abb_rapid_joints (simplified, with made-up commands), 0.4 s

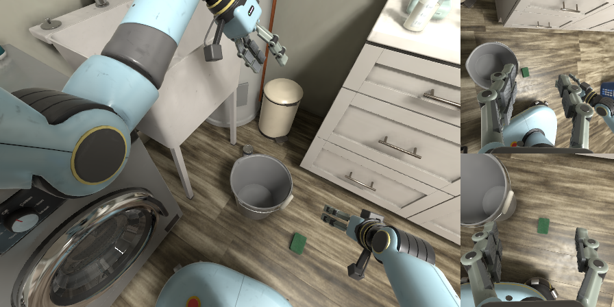R joints 0 -1 63 5 -30 -4, 426 -215 500, 51 7 -86, 2 -100 -6, 90. L joints 27 -2 87 32 -91 -8, 573 96 829, 29 -56 -78, -33 -82 47, 55. Torso joints 420. Head 21 55. Camera 141 26 1085, 53 21 -82, 36 -93 0
T_ROB_R: MoveAbsJ [0.0,-1.3,63.4,5.4,-29.9,-4.5], v10, fine, tool0;
T_ROB_R: g_MoveTo 90.0;
T_ROB_L: MoveAbsJ [27.0,-2.4,87.0,31.7,-90.7,-8.1], v10, fine, tool0;
T_ROB_L: g_MoveTo 54.5;
Set_torso [419.8];
Set_head [21.1,55.1];

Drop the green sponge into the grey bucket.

T_ROB_R: MoveAbsJ [-0.2,-1.3,65.2,5.3,-30.5,-4.4], v100, fine, tool0;
T_ROB_L: MoveAbsJ [27.2,-2.4,88.2,31.8,-91.3,-7.8], v100, fine, tool0;
Set_torso [388.3];
